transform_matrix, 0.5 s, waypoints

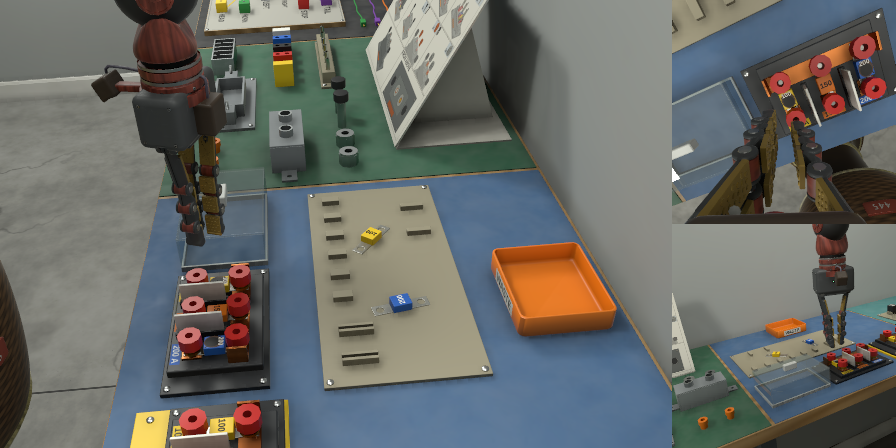R 418 142 107, -1 1 -100, -13 -99 -1, 14. Camera 696 -511 583, -15 81 -57, 99 15 -4
matrix: 0.991 -0.131 -0.006 0.418 -0.131 -0.991 0.006 0.142 -0.006 -0.005 -1.000 0.107; gripper: 0.014

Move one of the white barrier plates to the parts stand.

matrix: 0.976 0.218 -0.008 0.423 0.218 -0.976 0.002 0.107 -0.007 -0.003 -1.000 0.079
